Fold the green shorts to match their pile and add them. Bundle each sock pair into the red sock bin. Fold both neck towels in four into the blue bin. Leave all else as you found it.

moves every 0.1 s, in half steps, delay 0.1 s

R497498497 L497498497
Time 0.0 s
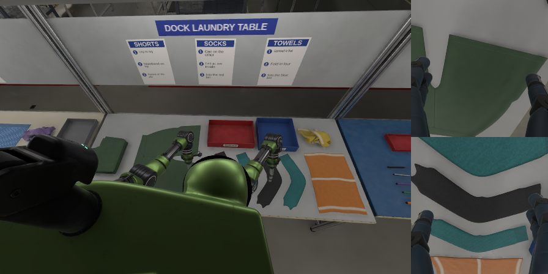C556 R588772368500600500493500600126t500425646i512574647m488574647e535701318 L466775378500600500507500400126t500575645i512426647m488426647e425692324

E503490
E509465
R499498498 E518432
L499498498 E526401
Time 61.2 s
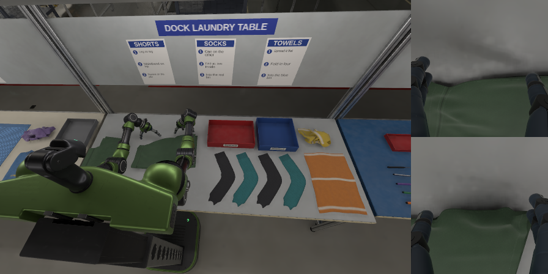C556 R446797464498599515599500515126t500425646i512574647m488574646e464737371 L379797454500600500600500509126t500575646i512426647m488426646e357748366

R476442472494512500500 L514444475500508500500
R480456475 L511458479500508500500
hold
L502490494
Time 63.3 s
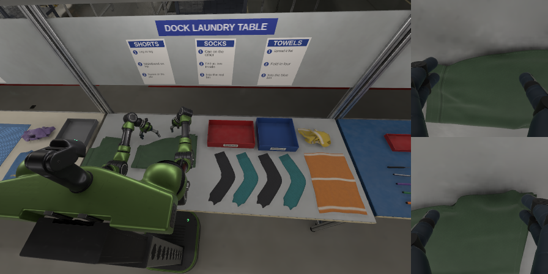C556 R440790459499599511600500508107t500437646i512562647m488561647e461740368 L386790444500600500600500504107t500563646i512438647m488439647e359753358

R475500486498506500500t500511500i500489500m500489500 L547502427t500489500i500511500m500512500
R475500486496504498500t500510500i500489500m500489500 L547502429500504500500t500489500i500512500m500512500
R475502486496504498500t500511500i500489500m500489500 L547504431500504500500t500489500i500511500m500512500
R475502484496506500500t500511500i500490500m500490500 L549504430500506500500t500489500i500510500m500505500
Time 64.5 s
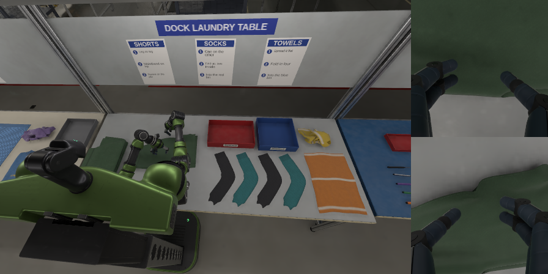C556 R428793452500600504600500498056t500464645i512537647m488536646e456744364 L410793411500600500600500497058t500538645i512462646m488463646e362762334

R479524479494504500500 L546522447
R485524485 L533524460
R489526491498502500500 L522526474
R493530492 L513532483
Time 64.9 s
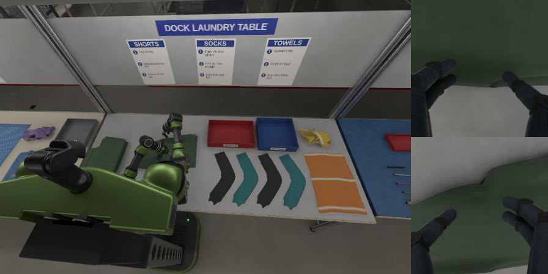C556 R424797448500600500600500495063t500459645i512539646m488539646e454745362 L418797401499600500600501495063t500541645i512461647m488461647e362764328

R496534494 L509536489
R498538496 L505538492
R498538496 L504538494500502500500
R500528496 L502528496
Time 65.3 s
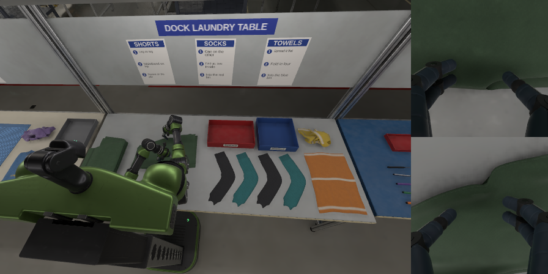C556 R423803448500600499600500495063t500459645i512539646m488539646e454745362 L420803400500600500600500495063t500541645i512461647m488461647e361764326

hold
R500504498
hold
hold
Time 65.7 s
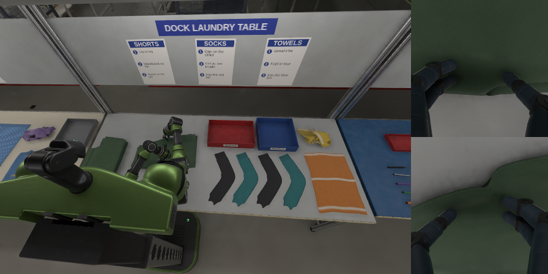C556 R423806448500600500600500495063t500459645i512539646m488539646e454745362 L420806399500600500600500494063t500541645i512461647m488461647e361764326

hold
R500500498 L500500498
R500502498 L500504498
R500506498 L500506498
R500508498 L500508498
R500508498 L500506498
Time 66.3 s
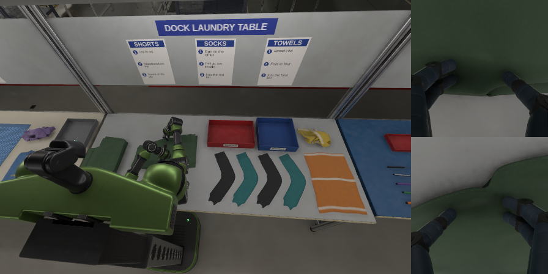C556 R423807448500600500600500495063t500459645i512539646m488539646e454745362 L420807399500600500600500495063t500541645i512461647m488461647e361764326

R500508498 L500508498
R500508498 L500508498
R500508498 L500508498
R502508498 L500506498
